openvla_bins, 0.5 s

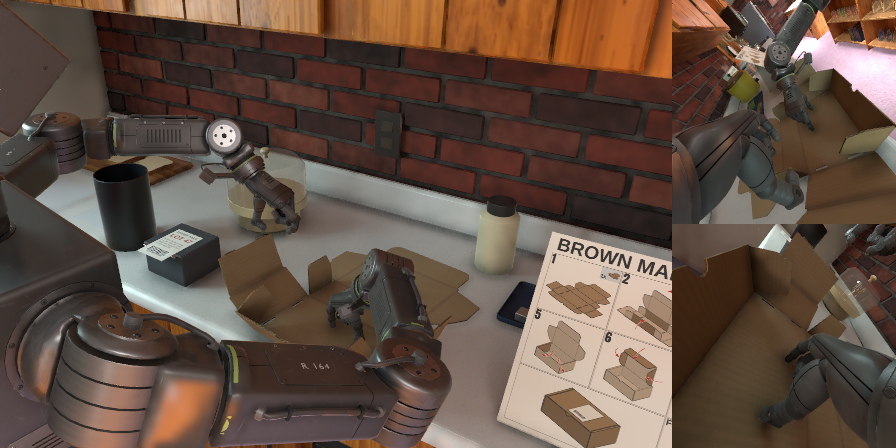R 17 202 1082, 1 89 46, -57 -37 73, 46, tips 12 1 104, 12 81 104, 5 36 63, -8 34 56, -18 33 50. L -113 17 1122, 7 90 43, -90 -13 42, 29, tips 13 -11 91, 13 -68 91, 5 -37 62, -8 -34 55, -18 -33 50. Base. Camera 1589, 0 -89 -46

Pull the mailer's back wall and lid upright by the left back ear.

128 128 128 128 128 128 96 128 128 128 128 127 128 128 128 128 128 128 128 128 128 128 175 134 166 155 144 132 69 129 124 128 129 132 128 128 128 128 128 128 128 128 128 128 128 128 128
